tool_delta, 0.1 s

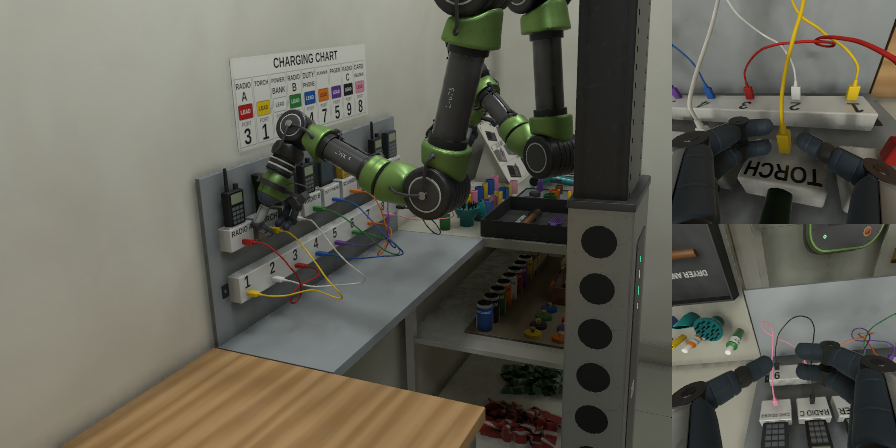R 337 365 1931, -20 97 11, -49 0 -87, 21, tips 0 -19 130, 12 19 130, -12 18 130. L -159 432 1488, -10 95 29, -63 16 -76, 23, tips 0 21 130, 12 -19 131, -12 -19 131. Base. Camera 646, -2 27 96, 100 6 0

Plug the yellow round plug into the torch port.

R500500500500500500499t500500500i500500500m500500500 L504499487500493501499t500499500i500499500m500501501 B500500500
